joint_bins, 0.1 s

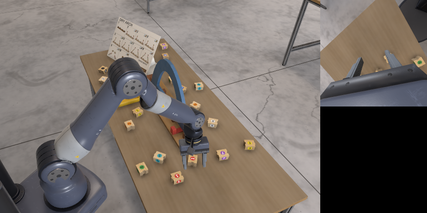R joints 35 49 82 -17 49 -61, 433 -324 221, -12 -19 -97, -61 79 -7, 66. Torso joints 588. Base. Camera -242 -580 1170, 63 39 -67, 54 -84 1

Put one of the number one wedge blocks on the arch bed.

128 128 128 128 128 128 154 128 147 144 121
